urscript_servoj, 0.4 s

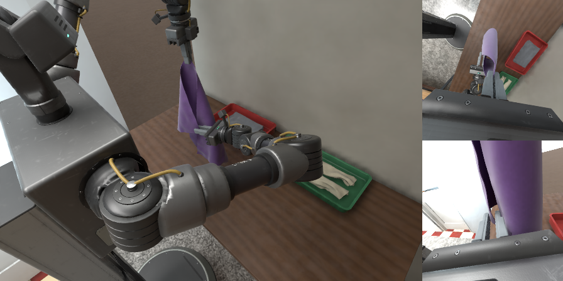R joints 79 19 -118 92 11 29 -109, 460 95 1146, -25 95 -21, 97 26 -1, 13. L joints 144 12 -118 97 -71 47 95, 489 129 1431, 5 2 -100, 96 26 5, 2. Torso joints 936. Base. Camera 54 -508 1755, 45 58 -68, 73 -67 -9
servoj([1.3865, 0.3364, -2.0648, 1.6077, 0.1974, 0.4987, -1.9095]) # right
rq_move(226) # right
servoj([2.5113, 0.2134, -2.0646, 1.6877, -1.2378, 0.8281, 1.6512]) # left
rq_move(251) # left
set_torso([0.936])
set_base([0.000, 0.000, 0.0000])

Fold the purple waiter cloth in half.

servoj([1.3862, 0.3364, -2.0647, 1.6069, 0.1976, 0.4994, -1.9095]) # right
rq_move(255) # right
servoj([2.5115, 0.2133, -2.0644, 1.6875, -1.2380, 0.8283, 1.6522]) # left
rq_move(255) # left
